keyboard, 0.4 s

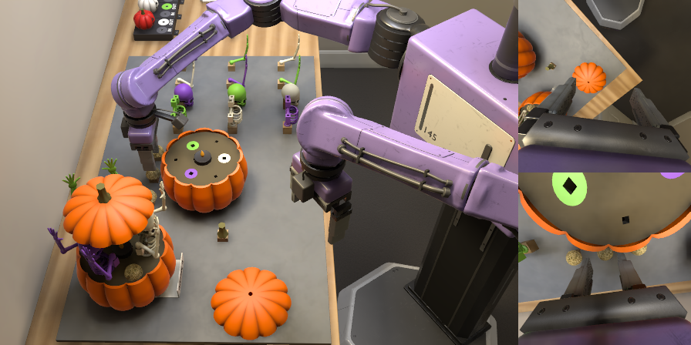R -266 1010 908, 0 100 0, -1 0 -100, 44. L 85 808 593, 0 100 0, 54 0 -84, 94. Base. Camera 1100, -1 76 65, 100 2 0

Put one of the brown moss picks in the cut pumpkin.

R> f38 w1
